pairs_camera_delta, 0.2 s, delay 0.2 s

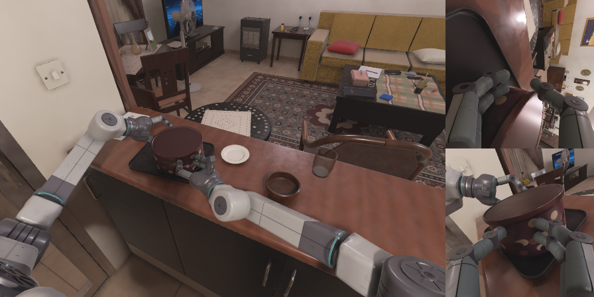R -113 45 739, -56 -42 71, 81 -12 57, 41, tips 0 -29 146, 12 30 146, -12 28 146. L -218 -68 876, 62 2 78, 42 -85 -32, 30, tips 0 24 145, 12 -22 146, -12 -23 146. Camera 1513, -2 -77 -64

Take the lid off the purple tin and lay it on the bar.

R: position x=-10 y=-9 z=-1 rotation rx=-0.1 ry=-0.6 rz=-0.6 grip=-1 thumb thumb_x=+0 thumb_y=+0 thumb_z=+0 index index_x=+0 index_y=-3 index_z=+1 middle middle_x=+0 middle_y=+0 middle_z=+0 | L: position x=+15 y=+14 z=-9 rotation rx=-0.7 ry=+0.4 rz=-0.3 grip=+1 thumb thumb_x=+0 thumb_y=+0 thumb_z=+0 index index_x=+0 index_y=+0 index_z=+0 middle middle_x=+0 middle_y=+0 middle_z=+0
